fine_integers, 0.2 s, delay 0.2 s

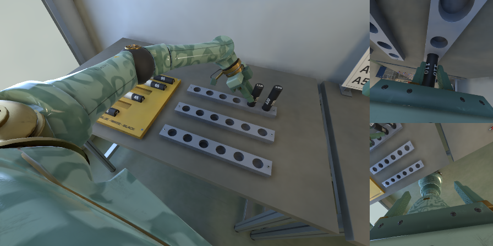R 399 -100 354, 0 0 -100, 0 -100 0, 110. L 659 123 60, 18 -68 -71, 97 25 0, 29. Base. Head 38 52. Camera 144 46 471, 49 38 -79, 61 -79 0
39928,-10004,35435,31415,4,-20,11000,65933,12314,5967,15003,19433,-6149,2918,0,0,0,6614,9064

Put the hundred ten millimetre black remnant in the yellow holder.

39904,-10001,35439,31416,4,-13,11000,65923,12398,7747,15023,19481,-6152,0,-6,-1,-1,6604,9060
